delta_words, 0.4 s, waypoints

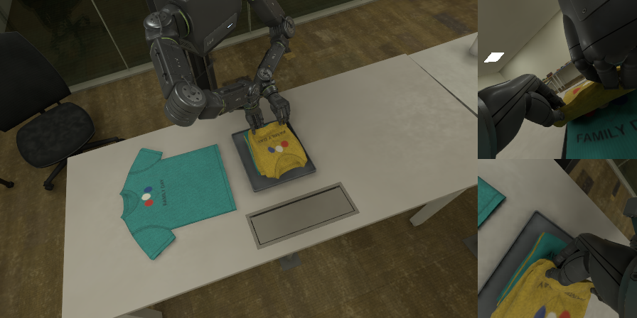R -22 879 710, 18 82 -55, -5 56 82, 1, tips 15 27 105, 18 41 105, 3 40 106, -11 39 102, -23 40 92. L 87 878 747, 18 82 -55, -45 56 69, 2, tips 7 -29 104, 18 -42 106, 4 -45 108, -12 -41 103, -23 -40 92. Base. Camera 997, -8 83 55, 100 10 0

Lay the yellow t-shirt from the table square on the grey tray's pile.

R left 5 down 10 away 15 tipnear 1 close 1t502538479i497478488m502488493r500500500l500501500 L left 5 down 10 away 16 tipnear 1 close 1t511463480i496522488m501515491r501503499l500500500 B500500500
